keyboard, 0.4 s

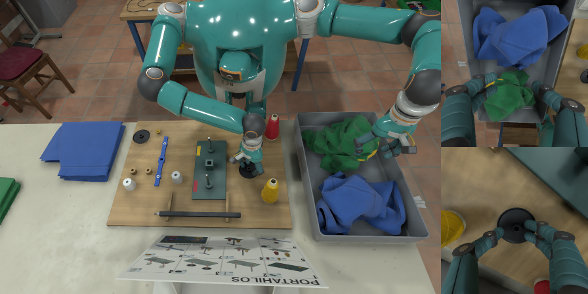R 60 763 424, 0 100 -2, -60 1 80, 34, tips 0 -26 145, 12 25 147, -12 25 147. L 391 585 364, 0 100 0, -100 0 3, 58, tips 0 38 145, 12 -37 147, -12 -37 147. Base. Camera 1622, -5 83 56, 100 6 0

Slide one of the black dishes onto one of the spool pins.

R> f4 x8 thumb 0 5 0 index 0 -5 0 middle 0 -5 0
